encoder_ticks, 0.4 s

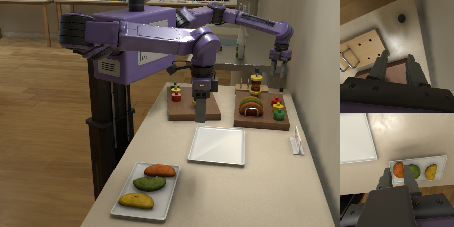R joints 125 57 57 103 -42 -100 43, 502 -285 215, 0 0 -100, 46 -89 0, 28. L joints 140 84 28 80 -55 -94 -76, 437 602 108, -1 -1 -100, 99 -12 -1, 40. Torso joints 813. Base. Camera 994 -1185 649, -51 77 -39, 83 55 1
3466,2692,2692,3215,1569,911,2532,28,3637,3009,2363,2961,1425,979,1185,40,813,0,0,2048

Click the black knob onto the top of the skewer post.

3466,2694,2692,3216,1569,911,2532,28,3394,2874,2360,2720,1577,1175,940,40,813,0,0,2048
